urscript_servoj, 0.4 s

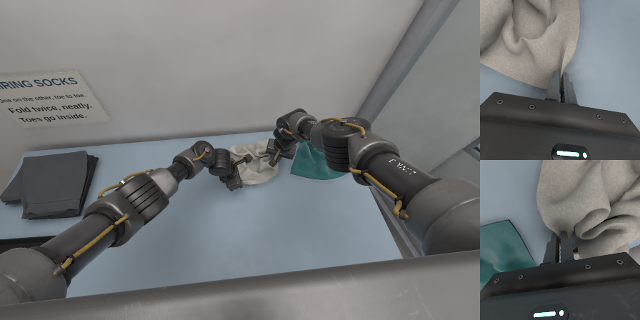R joints 61 7 -105 27 -45 -4 -43, 647 -224 826, 22 -1 -98, 37 93 7, 5. L joints 44 -6 -57 37 -47 -33 11, 544 -52 825, 11 -34 -94, -99 -12 -7, 5. Torso joints 939. Base. Head -6 56. Camera 121 -7 1623, 55 -6 -83, -10 -99 0
servoj([1.0662, 0.1180, -1.8405, 0.4762, -0.7845, -0.0666, -0.7502]) # right
rq_move(244) # right
servoj([0.7615, -0.1035, -1.0000, 0.6386, -0.8187, -0.5705, 0.1939]) # left
rq_move(245) # left
set_torso([0.939])
set_base([0.000, 0.000, 0.0000])
set_head([-0.1035, 0.9791])

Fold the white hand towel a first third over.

servoj([1.1133, 0.2440, -1.7079, 0.7137, -0.8897, -0.1427, -0.5769]) # right
rq_move(245) # right
servoj([0.7370, -0.0087, -0.9834, 0.9132, -0.8916, -0.6852, 0.3044]) # left
rq_move(248) # left
